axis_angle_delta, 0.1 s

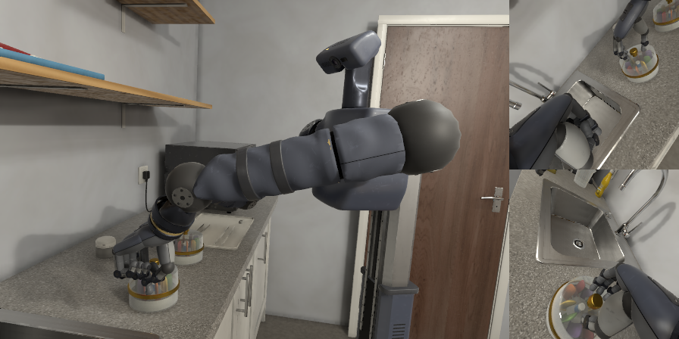R 584 71 101, 0 4 -100, 82 57 2, 40, tips 15 20 124, 21 75 125, 4 75 125, -13 70 121, -28 71 109. L 566 338 173, -1 0 -100, -76 65 1, 0, tips 21 -44 80, 17 -48 124, 6 -44 74, -10 -40 66, -23 -38 60. Base. Camera 491 898 463, -17 -98 -13, -98 17 5

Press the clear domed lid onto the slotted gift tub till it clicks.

right position: 0.0 0.0 -0.1; gripper: 4.2; thumb: 0.0 -0.4 0.0; index: 0.0 -0.2 0.0; middle: 0.0 -0.3 0.0; ring: 0.0 0.3 0.0; little: 0.0 0.5 0.0
left position: 0.0 0.0 0.0; thumb: 0.0 0.0 0.0; index: 0.0 0.0 0.0; middle: 0.0 0.0 0.0; ring: 0.0 0.1 0.0; little: 0.0 0.0 0.0
base: 0.0 0.0 0.0
